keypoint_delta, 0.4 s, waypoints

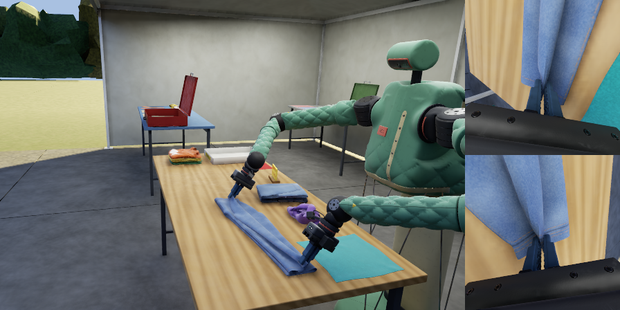R 14 609 1537, -53 83 -17, -79 -55 -25, 7. L 252 612 984, -53 83 -16, 79 56 25, 7. Base. Camera 644, 1 25 97, 100 -3 0

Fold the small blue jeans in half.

R501501500496498499504503502 L502501501496498500503503502 B500500500
